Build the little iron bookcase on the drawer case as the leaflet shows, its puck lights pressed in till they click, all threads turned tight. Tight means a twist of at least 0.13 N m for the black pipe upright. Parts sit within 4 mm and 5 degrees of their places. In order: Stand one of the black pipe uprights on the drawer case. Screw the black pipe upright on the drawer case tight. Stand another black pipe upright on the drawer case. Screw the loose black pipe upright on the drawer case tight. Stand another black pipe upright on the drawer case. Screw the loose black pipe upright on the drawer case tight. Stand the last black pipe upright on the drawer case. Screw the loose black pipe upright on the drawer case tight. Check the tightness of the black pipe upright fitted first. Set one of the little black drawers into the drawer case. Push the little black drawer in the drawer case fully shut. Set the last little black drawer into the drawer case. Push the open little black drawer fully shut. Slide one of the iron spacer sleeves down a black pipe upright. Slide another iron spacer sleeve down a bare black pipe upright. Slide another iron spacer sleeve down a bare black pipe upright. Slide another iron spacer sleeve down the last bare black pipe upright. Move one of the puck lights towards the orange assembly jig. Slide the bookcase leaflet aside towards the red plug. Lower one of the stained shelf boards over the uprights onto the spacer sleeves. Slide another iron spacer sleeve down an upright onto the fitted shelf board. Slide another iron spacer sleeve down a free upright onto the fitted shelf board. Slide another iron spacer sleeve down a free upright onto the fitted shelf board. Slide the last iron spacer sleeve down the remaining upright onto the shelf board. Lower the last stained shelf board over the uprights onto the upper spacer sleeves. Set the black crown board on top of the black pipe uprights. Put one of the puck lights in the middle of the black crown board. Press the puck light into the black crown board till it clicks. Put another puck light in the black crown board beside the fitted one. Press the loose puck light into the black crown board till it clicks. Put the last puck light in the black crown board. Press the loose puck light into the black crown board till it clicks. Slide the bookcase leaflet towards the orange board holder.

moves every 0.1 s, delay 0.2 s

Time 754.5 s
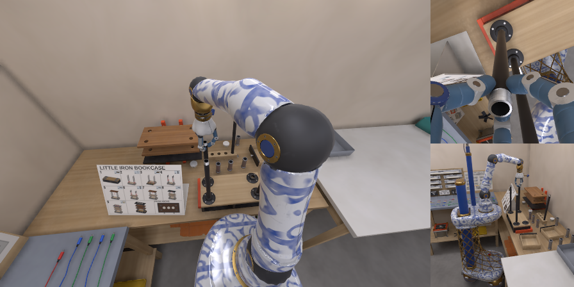C546 R491611358500600501566500425015t500484645i513506645m486508646e529535287 E494546

Rt500499499i501500499m499500499
R500500499499497501500t500498500i501501500m498501500
R500500499500479500500t500494501i506505501m493503500
R500500500500458500500t500492501i508506501
R499499500500449500500t500494501m495503500
R500499500500448501500t500499501i503502501
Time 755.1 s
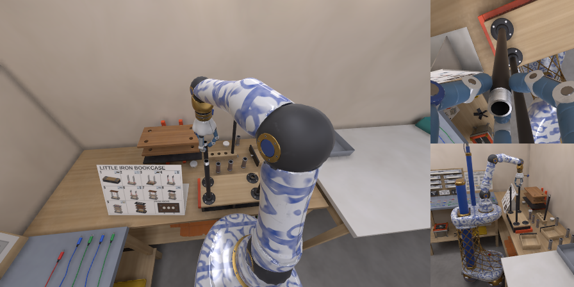C546 R491611358500600500575500434023t500479645i516508645m483510646e529535287 E494546

R500500500500448501500t500501501
R500500500500449500500
R500500500500448500500
R500500500500448500500
R501500500500448501500
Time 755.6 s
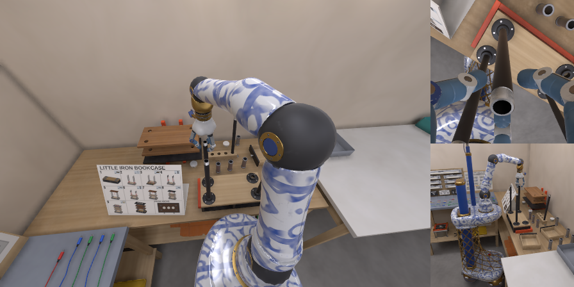C546 R491611358500600500597500525035t500475647i522513647m478513646e530535288 E494546

R500500500500448501500
R500500500500448500500
R500500500500448500500
R500500500500448500500
R500500500500448501500
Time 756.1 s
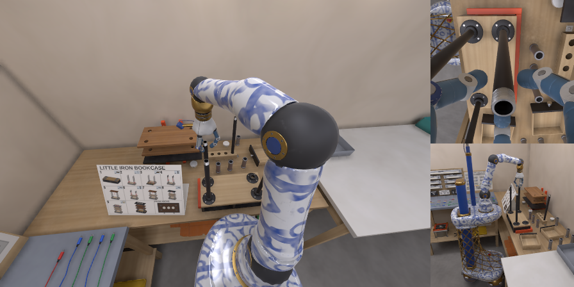C546 R491611358500600500533500595035t500475647i522513647m478513646e531535289 E494546

R500499500500448501500
R500499500500447500500e506501503
R500500500501448500500
R501500500500449500500
R500500500500448500500
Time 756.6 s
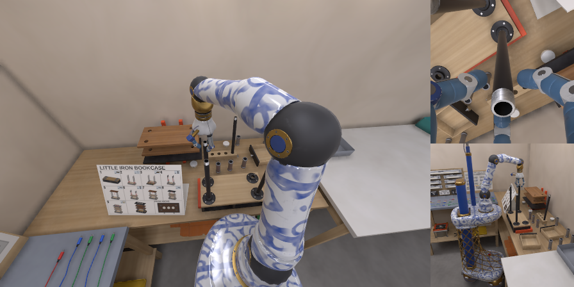C546 R491611358500600500439500579035t500475647i522513647m478513646e533535290 E494546

R500500500500448501500
R500500500500449501500
R500499500501448500500
R500500500501447500500
R500500500500448500500
